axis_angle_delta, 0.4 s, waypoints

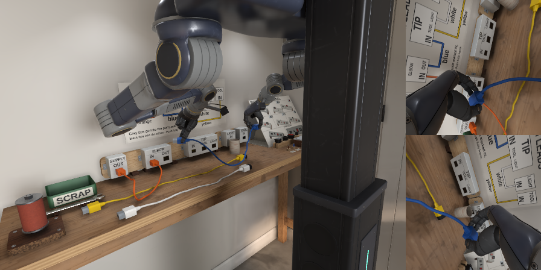R 406 -370 1048, 16 -44 -88, 94 33 0, 25, tips 15 27 124, 24 67 125, 6 67 125, -10 42 56, -22 41 51. L 464 0 1047, 26 40 -88, -84 54 0, 25, tips 15 -27 124, 24 -67 126, 6 -67 125, -10 -42 56, -22 -41 51. Base. Camera -293 467 1250, 78 -58 -21, -61 -79 -6

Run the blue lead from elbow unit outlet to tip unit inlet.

right position: 1.3 1.6 1.2; rotation: -0.01 0.02 1.00 14.7; gripper: 1.0; thumb: 0.2 1.8 -0.5; index: -0.1 -0.8 -0.2; middle: 0.0 -0.9 -0.3; ring: -0.1 0.1 -0.1; little: 0.0 0.0 0.0
left position: 2.0 -4.2 1.1; rotation: -0.03 -0.01 -1.00 16.6; gripper: 1.0; thumb: 0.2 -1.7 -0.5; index: -0.1 0.9 -0.2; middle: 0.0 0.7 -0.2; ring: 0.0 -0.1 0.0; little: 0.0 0.0 0.0
base: 0.0 0.0 0.0
